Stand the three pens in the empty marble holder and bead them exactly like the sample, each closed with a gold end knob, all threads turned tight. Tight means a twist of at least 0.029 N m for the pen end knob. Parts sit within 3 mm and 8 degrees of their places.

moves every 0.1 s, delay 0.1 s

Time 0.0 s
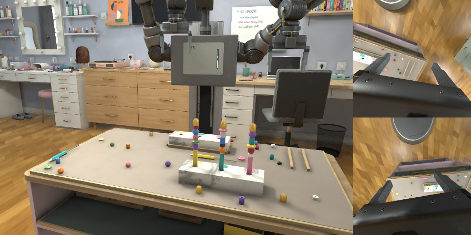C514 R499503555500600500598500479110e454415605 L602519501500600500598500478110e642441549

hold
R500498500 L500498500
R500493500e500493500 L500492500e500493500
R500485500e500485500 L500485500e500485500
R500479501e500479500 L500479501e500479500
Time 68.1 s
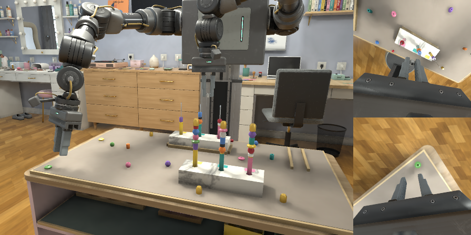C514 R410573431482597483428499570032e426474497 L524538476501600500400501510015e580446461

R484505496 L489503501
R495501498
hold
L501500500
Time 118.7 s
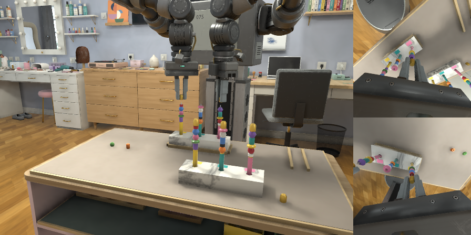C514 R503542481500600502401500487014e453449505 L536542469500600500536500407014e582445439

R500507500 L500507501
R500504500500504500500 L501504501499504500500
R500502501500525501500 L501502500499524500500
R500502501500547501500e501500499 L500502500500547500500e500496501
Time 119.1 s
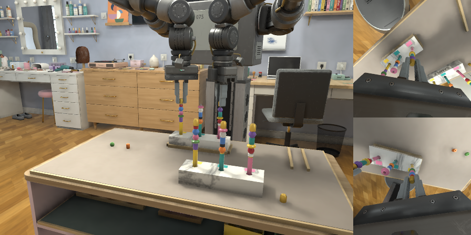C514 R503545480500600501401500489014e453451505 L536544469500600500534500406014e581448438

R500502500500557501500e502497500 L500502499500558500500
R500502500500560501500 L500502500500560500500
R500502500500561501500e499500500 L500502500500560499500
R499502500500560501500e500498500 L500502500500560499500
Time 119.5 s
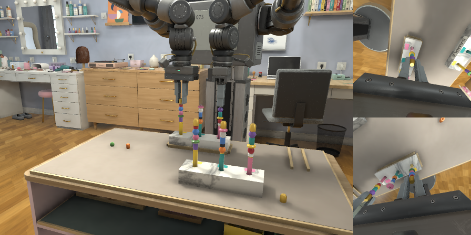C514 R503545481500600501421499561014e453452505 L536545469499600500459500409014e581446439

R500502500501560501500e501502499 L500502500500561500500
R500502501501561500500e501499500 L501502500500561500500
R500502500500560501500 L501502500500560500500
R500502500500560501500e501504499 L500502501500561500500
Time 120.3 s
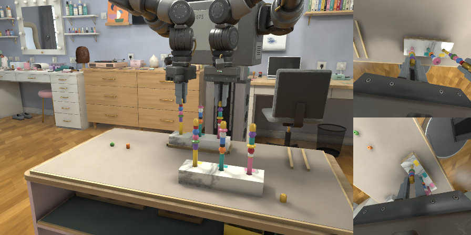C514 R503545481500600501576499565014e453452505 L536545469499600500418499558014e580445439

R500501500500535500500 L500501500500535500500
L500501500500514500500
hold
R500501500500500500500
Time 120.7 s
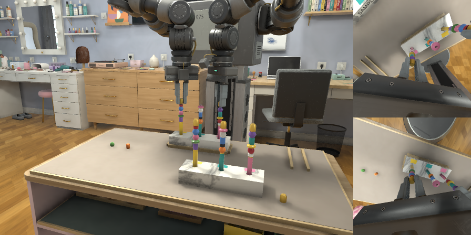C514 R503545481500600501599500517014e453453505 L536545469499600500460500592014e579444440

hold
hold
R500501500500499500510 L501501500500499500510
R500501500500495500500 L501501500500495500500
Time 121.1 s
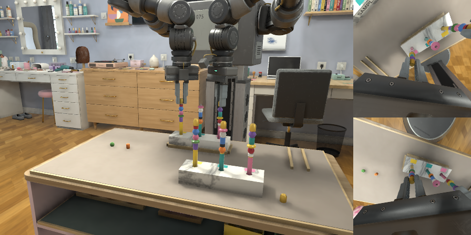C514 R503545481500600501599500517014e453453505 L536545469499600500460500592014e579444440

R500501500500474500500 L500501500500475500500
R500500500500452499500e504489501 L500501500501453500500
R500499500500443499500 L500500500501443500500
R500499500500441499500 L500499500500441500500e500500500
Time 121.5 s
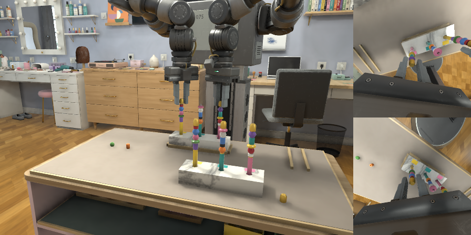C514 R503545481500600501586499551024e454451505 L536545469499600500431500572024e580445439

R500499500500441499500 L500499501500441500500
R500499500500440499500e506487501 L500499501500440500500
R500499500500440499500 L500499500500440500500
R500499500500440499500 L500499500500440500500e499502500
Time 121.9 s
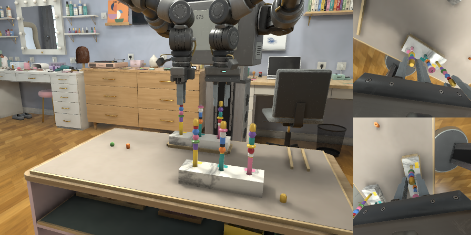C514 R503545481500600501516499599024e456446505 L536545469499600500400499493024e580446439

R500500500500440499500 L500500500500440500500
R500500500500440499500e509487501 L500500500500440500500e500501500
R500499500499440499500 L500500500500440500500
R500499500499440499500 L500499500500440500500
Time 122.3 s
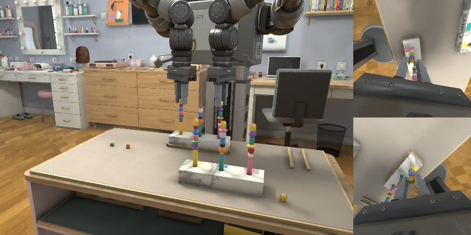C514 R503545481500600502434499575024e459441505 L536545469500600500443500418024e580446439

R500499501500441499500e509488501 L500499501501440500500e501501500
R500500501500444499486 L500500500501444500486
R500499500500464499500 L500500500500465500500
R500500500500491500500 L500500500500491500500
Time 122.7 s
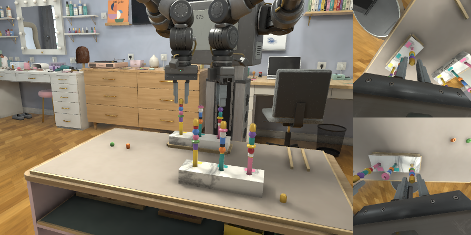C514 R503545481500600501400500499024e462436506 L536544469500600500525500403024e581447439

R500500500500522501500 L500500500500522500500
R500500500500545501500 L500500500500545500500
R500500500500556501500e492509499 L500500501500555500500e499496501
R499500500500558501500 L500500500500558500500
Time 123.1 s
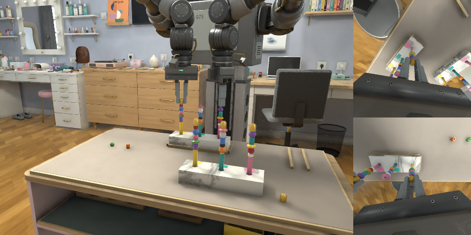C514 R503545481500600502402500520014e461437506 L536545469500600500503500400014e581448438

R499500500500558501500 L500500500500559500500
R500500500500559501500e494510499 L500500500500559500500e499497501
R500500500500558501500 L500500501500558500500
R500500501500558501500 L500500501500557500500
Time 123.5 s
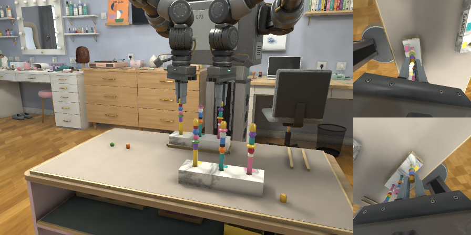C514 R503545480500600501452499588014e458442506 L536545469500600500426500433014e581446439

R500501501501558501500 L500500501500558500500e499497501
R500501500501557501500 L500500500500558500500
R500500500501557501500e496509499 L500500500500558500500
R500500500500558501500 L500500500500557500500
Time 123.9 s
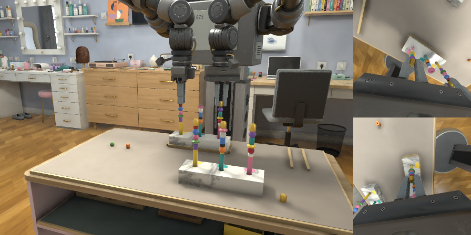C514 R503545481500600501534499594014e455447505 L536545469500600500401500512014e580445439

R500500501500558501500 L500500500500557500500e499496501
R500500501500553501500 L500500500500554500500
R500500500500533500500 L500500500500534500500
R500500500500513500500
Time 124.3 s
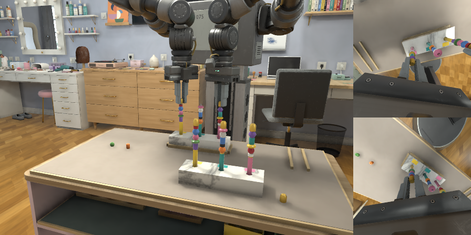C514 R503545481500600501593500538014e453451505 L536545469500600500442500581014e579444440

L500500500500502501500
hold
hold
R500500500500500500510 L499500501500499500510
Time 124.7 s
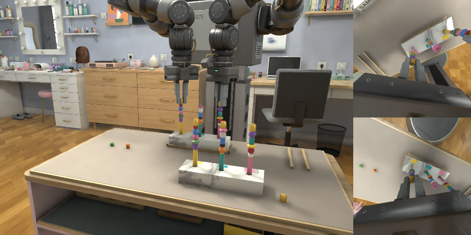C514 R503545481500600501596500527014e453452505 L536545469499600500452500588014e580444440

R500500500500496500500 L499500501500495500500
R500500500500476500500e504493500 L500500500500476500500
R500500500500454499500 L501500500500455500500
R500500501500444499500 L501499500500445500500e500501500
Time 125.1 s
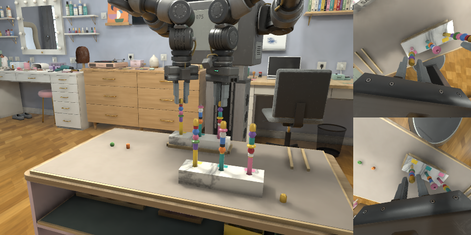C514 R503545481500600501591499541024e453451505 L536545469500600500439500579024e580444440

R500500501500443499500 L500499500500443500500
R500499500500442499500e507486501 L499499500500442500500
R500499500500443499500 L500500500500442500500
R500499500500442499500 L500500500500442500500e501500499
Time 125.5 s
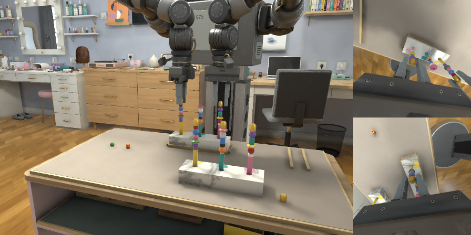C514 R503545481500600502531498595024e455446505 L536544469500600500400500508024e580445439

R500500500500443499500 L500500500500443501500
R500500500499442499500 L500500500500442500500
R500500500499443499500e508488501 L500500501501443500500e500501500
R500500500500442499500 L500500500500442500500
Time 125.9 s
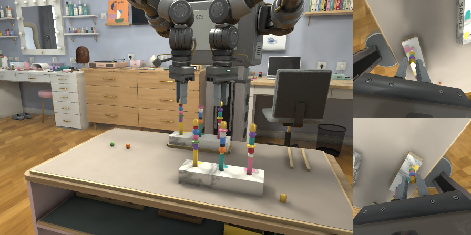C514 R503545481500600502448499586024e458442505 L536544469500600500429500430024e581446439

R500500501500442499500 L500500500500442500500
R500499500500443499500e509487502 L500500501500443500500
R500499500500446499487 L500499500500446500486
R500499500500466500500 L500500500500466500500
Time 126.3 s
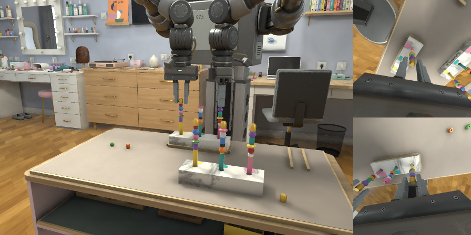C514 R503545481500600502402500517024e462437506 L536545469500600500506500400024e581447439

R500500501500492500500 L500500500500492500500
R500500500500522500500 L500500500500522500500e499497501
R500500500500545500500 L500500500500545500500
R499501500500555501500 L500500500500555500500
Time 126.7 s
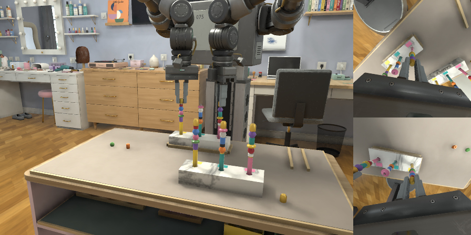C514 R503545481500600502400500501014e462436506 L536545469500600500522500402015e581447438

R499501500500558501500e493510499 L500500500500557500500e499496501
R500501500500558501500 L500500500500558500500
R500500500500557501500 L500500501500558500500
R500501500500558501500 L500500501500558500500e499497501
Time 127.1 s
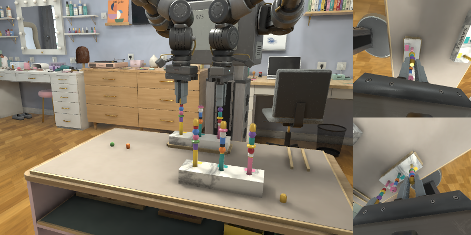C514 R503545481501600501434499575014e459440506 L536545469500600500443500418015e580446439

R500501500501558501500 L500500500500557500500
R500501501501558501500e496509499 L500500500500558500500
R500501501500557501500 L500500500500558500500
R500501500500558501500 L500500500500558500500e499496501
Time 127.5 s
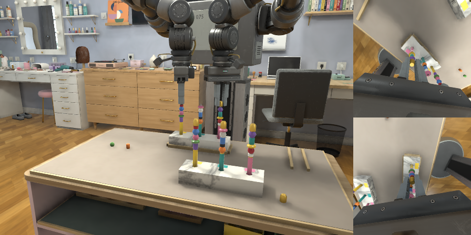C514 R503545481501600501514499599014e456445505 L536545469500600500401500490015e580445439

R500501500501558501500 L500500500500558500500
R500501500501558501500 L500500500500558500500
R500501500500554501500 L500500500500554500500
R500501500500534501500 L500500500500534500500
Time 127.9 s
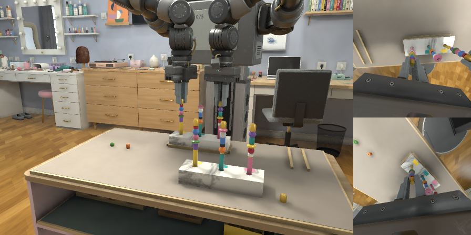C514 R503545481500600501584499554014e454450505 L536545469500600500428500569015e580444439

hold
hold
L500500500500500500500
hold
R500500500500500500510 L500500500500500500510
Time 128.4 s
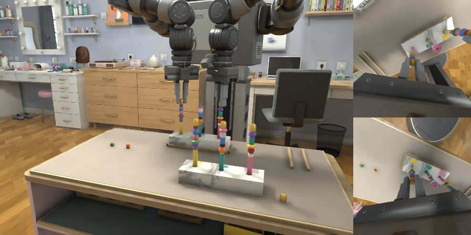C514 R503545481500600501596500527014e453452505 L536545469500600500451500587015e580445439

hold
R500501500500495500500e501496501 L500500500500496500500e499497501
R500500501500475499500e502492501 L500500501500476500500e500497501
R500499501500454499500 L500499501500455500500
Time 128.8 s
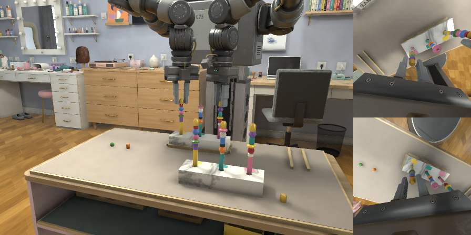C514 R503545480500600501594500533024e453452505 L536545469500600500446500584025e580444440

R500499501500445499500 L500499501500444501500
R500500500500443499500e506488500 L500500500500442501500e501502499
R500500499500442499500 L500500499500442500500
R500500500500442499500 L500500500500442500500
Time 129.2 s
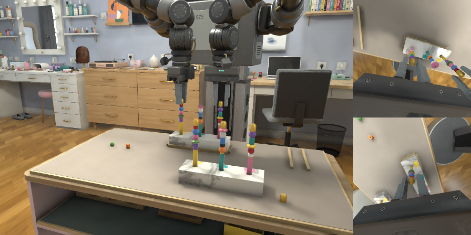C514 R503545481500600502541498591024e455447505 L536545469499600500402499518025e580445439

R500500500500443499500 L500500501500443500500
R500500500500442499500e508488501 L500500500500443500500e500501500
R501499500499442499500 L500500500500442500500
R500499500499443499500 L500500500500442500500
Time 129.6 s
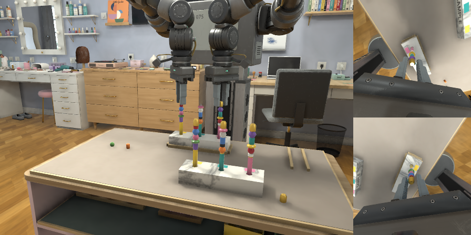C514 R503545480500600502458498591024e457443505 L536545469500600500422500438025e580446439

R500499500500442499500e508488501 L500500500501442500500e501501500
R500500500500442499500 L499500500500442501500
R500500500500443499500 L500499500500443500500
R500500501500446499486 L501499501500446500486
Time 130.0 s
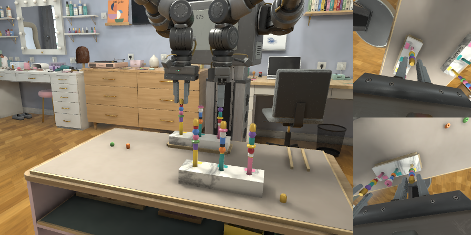C514 R503545480500600502404500528024e461438506 L536545469500600500496500400025e580446439

R500499500500466500500e506492501 L500500500500466500500
R500500500500491500500 L500500500500491500500
R500500500500522500500 L500500500500522500500e501497500
R500500500500545500500 L500500500500545500500
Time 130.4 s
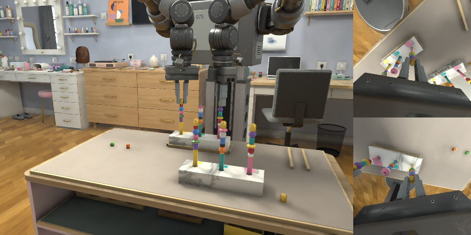C514 R503545481500600502400500493014e463436506 L536544469500600500530500405015e581448438

R499500501500556501500e492509499 L500500500500556500500
R499500500500558501500 L500500500500558500500
R500500500500558502500 L500500501500558500500e499496501
R500500500500558502500 L500500501500558500500
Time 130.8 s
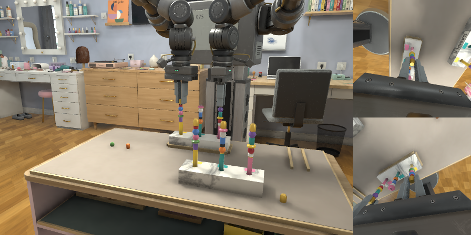C514 R503545481501600501427500568014e459440506 L536545469500600500451500413015e581447438

R500500501500557501500e494510499 L500500500500557500500
R500500501500558501500 L500500500500558500500
R500500500501558501500 L500500500500558500500e498496502
R500500500501558501500 L500500501499558500500
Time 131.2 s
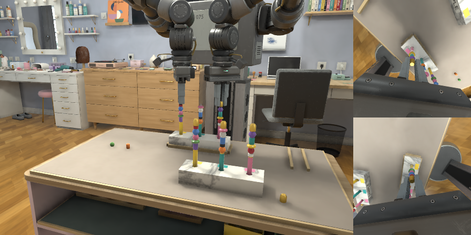C514 R503545481500600501503499600014e456444505 L536545469500600500402500479015e581446439

R500500501500558501500e496510499 L500500501500558500500
R500500501500558501500 L500500500500558500500
R500500500500558501500 L500500500500558500500
R500500500500554501500e497509499 L500500500500554500500e499496501
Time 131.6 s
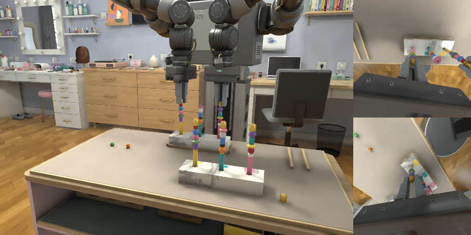C514 R503545481500600501578499563014e454449505 L536545469500600500420500560015e580445439

R500500500500534500500 L499500500500534500500
R500500500500512500500 L500500500500512500500
hold
R500500500500500500500
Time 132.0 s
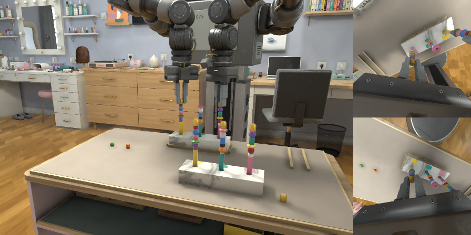C514 R503545481500600501596500527014e453452505 L536545469500600500451500587015e579444440

R500500500500500500510 L500500500500500500510
hold
R500500501500496500500 L500500501500496500500
R500500501500476500500 L500500501500476500500
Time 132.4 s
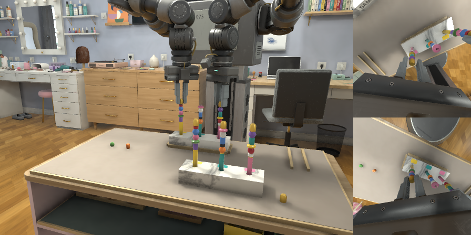C514 R503545481500600501596500527014e453452505 L536545469500600500451500587025e579444440

R500500500500454499500e504490501 L500500500500455500500
R500500500500444499500 L500500500500444500500
R501500500500443499500 L500499500500442500500e500501500
R500500500500442499500 L500499500500442500500
